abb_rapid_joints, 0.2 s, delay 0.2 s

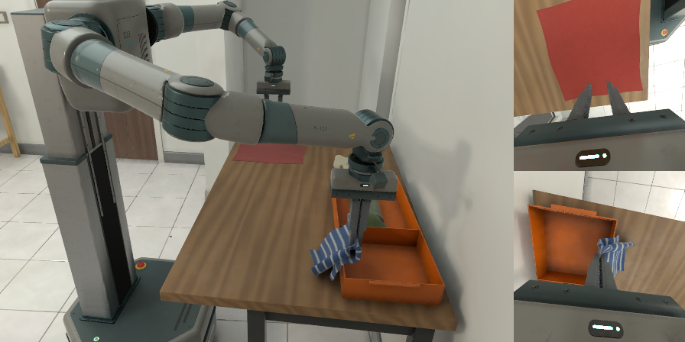R joints 81 37 -93 59 88 -79 -69, 752 -371 88, 0 0 -100, -100 -3 0, 3. L joints 91 68 -113 117 -98 68 -40, 488 389 81, 0 -5 -100, -100 0 0, 36. Torso joints 773. Base. Camera 639 -1117 625, -13 88 -45, 99 14 -1
T_ROB_R: MoveAbsJ [81.3,36.6,-92.8,58.8,88.3,-79.3,-69.3], vmax, fine, tool0;
T_ROB_R: g_MoveTo 3.2;
T_ROB_L: MoveAbsJ [91.2,68.1,-112.9,117.2,-98.2,68.2,-40.0], vmax, fine, tool0;
T_ROB_L: g_MoveTo 36.2;
Set_torso [772.9];
Set_base [0.0,0.0,0.0];

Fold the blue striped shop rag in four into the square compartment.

T_ROB_R: MoveAbsJ [79.5,32.1,-93.2,49.4,87.9,-74.3,-74.0], vmax, fine, tool0;
T_ROB_R: g_MoveTo 0.7;
T_ROB_L: MoveAbsJ [91.3,68.1,-112.9,117.2,-98.1,68.2,-40.0], vmax, fine, tool0;
Set_base [0.0,0.2,0.0];
